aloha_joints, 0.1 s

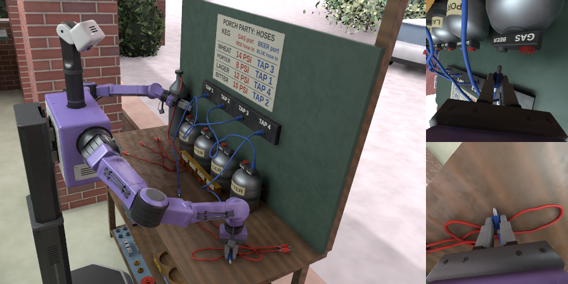R joints 42 80 119 88 60 83 100, 448 -518 25, 1 1 -100, -88 47 0, 18. L joints 62 68 117 95 112 29 130, 662 261 285, 72 -62 -30, 66 75 1, 18. Torso joints 758. Base. Camera -166 -1292 984, 48 75 -45, 86 -50 8
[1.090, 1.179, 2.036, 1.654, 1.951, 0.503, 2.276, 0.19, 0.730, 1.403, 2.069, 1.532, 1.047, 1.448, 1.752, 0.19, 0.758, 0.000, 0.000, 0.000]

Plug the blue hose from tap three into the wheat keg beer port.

[1.082, 1.102, 2.043, 1.602, 1.955, 0.448, 2.290, 0.00, 0.729, 1.402, 2.068, 1.530, 1.048, 1.447, 1.751, 0.00, 0.758, 0.000, 0.000, 0.000]
